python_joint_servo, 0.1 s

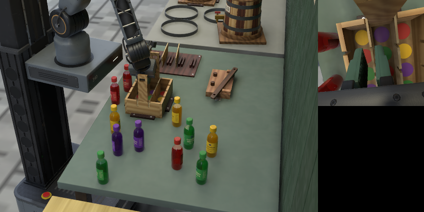R joints 12 27 131 43 42 31, 369 19 94, -8 48 -87, 99 17 0, 15. Torso joints 529. Base. Camera 1018 -1358 993, -33 76 -56, 92 39 -1
arm.servo_j([0.216, 0.465, 2.295, 0.743, 0.734, 0.541])
arm.gripper.move(0.015)
torso.move(0.529)
base.move(0.000, 0.000, 0.000)

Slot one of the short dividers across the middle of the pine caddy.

arm.servo_j([0.185, 0.310, 2.319, 0.655, 0.815, 0.692])
arm.gripper.move(0.022)
